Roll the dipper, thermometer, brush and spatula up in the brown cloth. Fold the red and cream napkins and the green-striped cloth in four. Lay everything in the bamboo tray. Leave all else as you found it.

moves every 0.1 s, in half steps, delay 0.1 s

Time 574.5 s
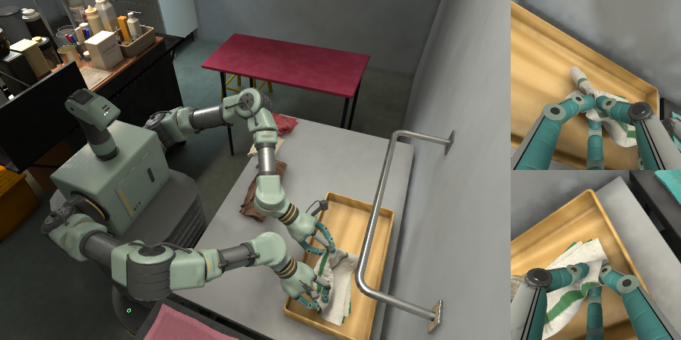C546 R543721343556579474417553483004t500482645i503498647m491503646e449649333 L555709376572561467527432432004t500508646i507494647m490493646e502640458

R487430505 L506440520506500511500e488468516
R489424506 L503436520506500514500e492474520
R486420506501500501500 L501434523508500518500e496484524
R486418509 L495436523509500520500e496486524
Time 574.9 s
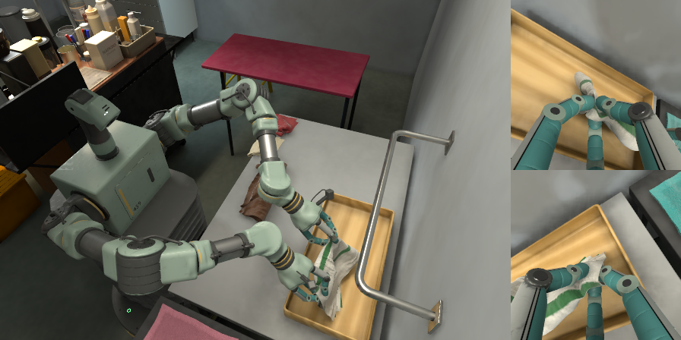C546 R542710343557577473418555482004t500482645i503498647m491503646e446642333 L556701379568566469531435431004t500508646i507494647m490493646e500634461

R485420510 L491446524510500521500e493486516
R482428510501500501500 L484460520510500521500e493486507
R480440509503500503500 L476474519509500522500
R479454510502500504500 L468484519511500524500
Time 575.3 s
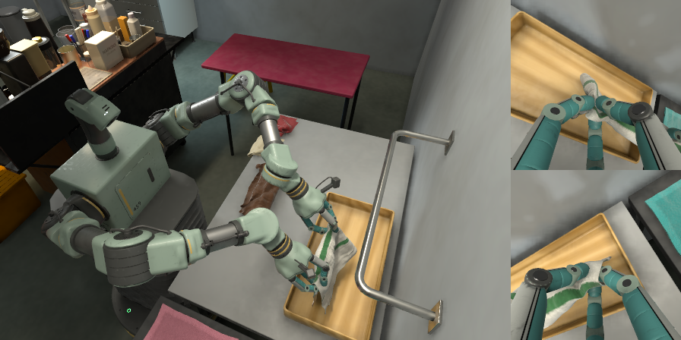C546 R540698345557578474418554483004t500482645i503498647m491503646e443635334 L555692383560575473538443428004t500508646i507494647m490493646e499631465

R473470513504500510500 L461492521512500525500
R467482518506500517500 L453496524512500525500
R457488522509500522500 L447498527512500525500
R447490527512500525500 L443498528512500525500
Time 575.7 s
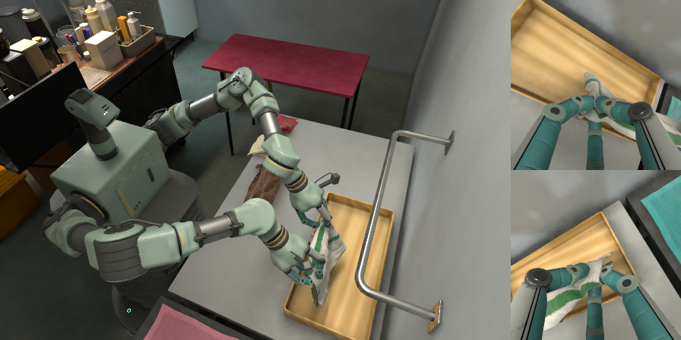C546 R536693346553581475415551484004t500482645i503498647m491503646e441631334 L550691386550584477545453424004t500508646i507494647m490493646e498629466

R440492531512500525500 L441498527512500525500
R433494533513500527500 L441498527512500525500
R432496531513500527500 L443498526512500525500
R433496530513500527500 L443500526512500525500
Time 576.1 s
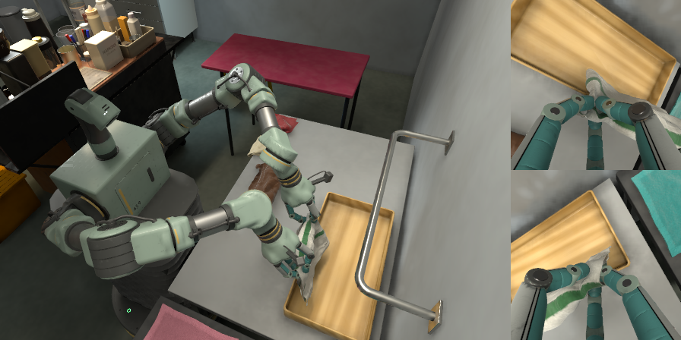C546 R527692351542589481409540486004t500482645i503498647m491503646e439628334 L541691391538591483551464422004t500508646i507494647m490493646e497627468

R436498530512500528500 L443504526512500525500
R436504530512500528500 L443510526512500525500
R436512530512500528500 L445516525512500525500
R439518530513500529500 L450520524512500525500
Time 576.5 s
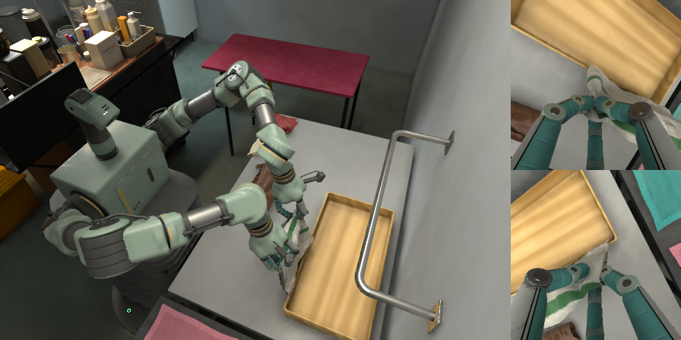C546 R517692356528595487404527489004t500482645i503498647m491503646e437626334 L531692395525596489555477420004t500508646i507494647m490493646e496626469

R448524523512500528500 L461526518511500524500
R461530518513500527500 L471530513510500521500
R473536511509500520500 L483534509507500515500
R485540507506500514500 L490536504506500511500
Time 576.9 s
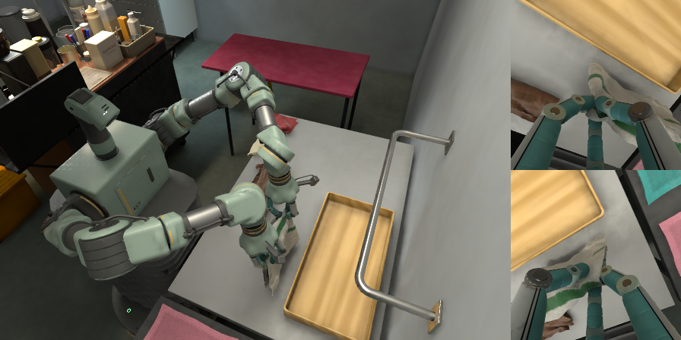C546 R508696360513599494401513490004t500482645i503498647m491503646e437627333 L524696398512599495557489419004t500508646i507494647m490493646e497627468

R492536503503500508500 L494532503
R494530503503500506500 L496524502502500504500
L496514502
R497506500
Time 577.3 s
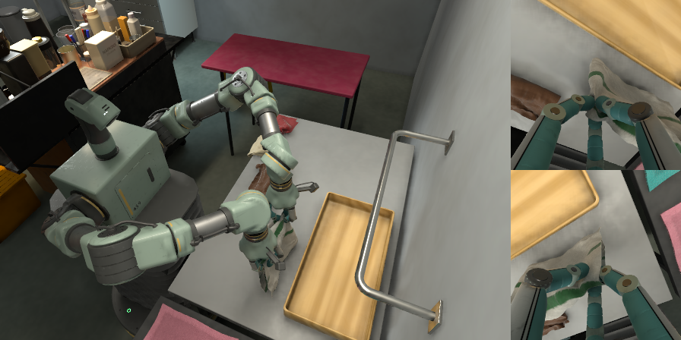C546 R506702361506600497401506490004t500482645i503498647m492503646e439631332 L523702399507600497557494418004t500508646i507494647m490493646e499630467

hold
hold
hold
hold
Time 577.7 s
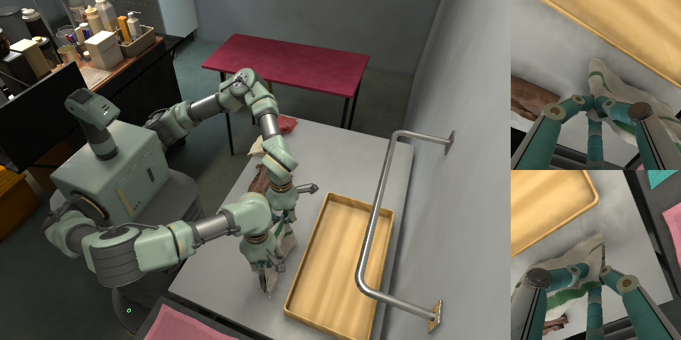C546 R506703361506600497401506490004t500482645i503498647m492503646e440632332 L523703399506600497557494418004t500508646i507494647m490493646e500631467

hold
hold
hold
hold
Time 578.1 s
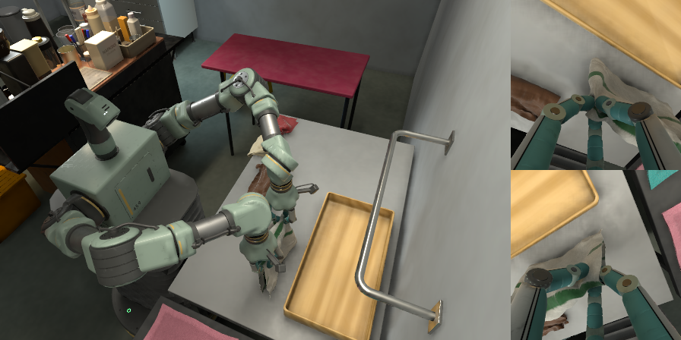C546 R506703361506600497401506490004t500482645i503498647m492503646e440632332 L523703399506600497557494418004t500508646i507494647m490493646e500631467

hold
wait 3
L500498500
R503498497 L504498498
R510498496499500499500 L510498496499500499500
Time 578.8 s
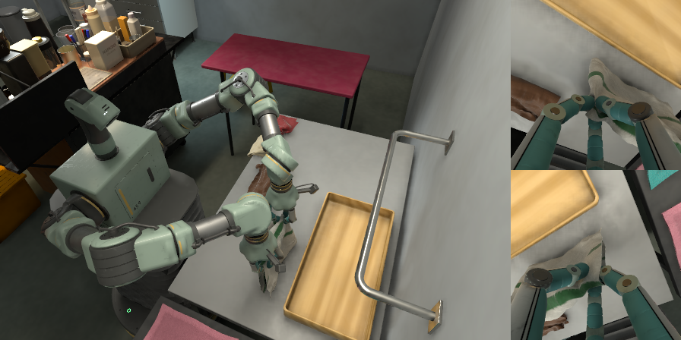C546 R506703361506600497401506490004t500482645i503498647m492503646e440632332 L523703399506600497557494418004t500508646i507494647m490493646e500631467

R518498492498500496500 L518498492
R525498488 L525498488498500496500
R535498484497500494500 L535498484497500494500
R542498479497500494500 L541498481497500492500
